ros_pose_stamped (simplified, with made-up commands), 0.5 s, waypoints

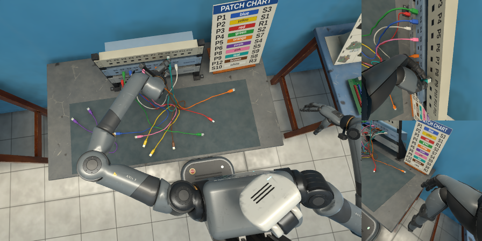R 309 -419 224, -7 29 -95, 98 18 -2, 96, tips 17 -13 122, 29 106 123, 6 107 125, -18 107 121. L 656 194 296, 74 -64 -22, -13 -45 88, 6, tips 17 -36 124, 24 -58 124, 6 -58 124, -14 -43 57. Base. Camera 186 198 1196, 21 -3 -98, -15 -99 0
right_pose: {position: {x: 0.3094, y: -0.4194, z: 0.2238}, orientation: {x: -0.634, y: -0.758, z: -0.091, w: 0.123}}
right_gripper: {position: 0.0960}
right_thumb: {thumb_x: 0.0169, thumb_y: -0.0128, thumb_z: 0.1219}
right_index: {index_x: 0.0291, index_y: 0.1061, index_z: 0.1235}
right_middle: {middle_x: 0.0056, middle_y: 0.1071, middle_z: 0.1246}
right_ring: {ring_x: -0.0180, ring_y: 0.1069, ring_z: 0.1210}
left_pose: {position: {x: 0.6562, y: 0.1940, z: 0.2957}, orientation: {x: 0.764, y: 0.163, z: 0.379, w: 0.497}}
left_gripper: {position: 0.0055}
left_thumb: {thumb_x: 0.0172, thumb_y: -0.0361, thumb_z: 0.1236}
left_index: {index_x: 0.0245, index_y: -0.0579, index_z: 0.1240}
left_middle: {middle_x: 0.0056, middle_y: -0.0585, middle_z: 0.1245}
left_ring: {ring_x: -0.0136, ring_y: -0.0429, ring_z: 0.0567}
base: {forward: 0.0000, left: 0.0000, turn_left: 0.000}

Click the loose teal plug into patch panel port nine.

right_pose: {position: {x: 0.3093, y: -0.4193, z: 0.2238}, orientation: {x: -0.634, y: -0.758, z: -0.091, w: 0.123}}
right_thumb: {thumb_x: 0.0168, thumb_y: -0.0127, thumb_z: 0.1219}
right_index: {index_x: 0.0291, index_y: 0.1059, index_z: 0.1235}
right_middle: {middle_x: 0.0056, middle_y: 0.1070, middle_z: 0.1246}
right_ring: {ring_x: -0.0180, ring_y: 0.1068, ring_z: 0.1211}
left_pose: {position: {x: 0.6663, y: 0.1938, z: 0.2951}, orientation: {x: 0.764, y: 0.163, z: 0.379, w: 0.497}}
left_gripper: {position: 0.0000}
left_thumb: {thumb_x: 0.0181, thumb_y: -0.0471, thumb_z: 0.1206}
left_index: {index_x: 0.0245, index_y: -0.0538, index_z: 0.1230}
left_middle: {middle_x: 0.0056, middle_y: -0.0494, middle_z: 0.1204}
left_ring: {ring_x: -0.0134, ring_y: -0.0421, ring_z: 0.0562}
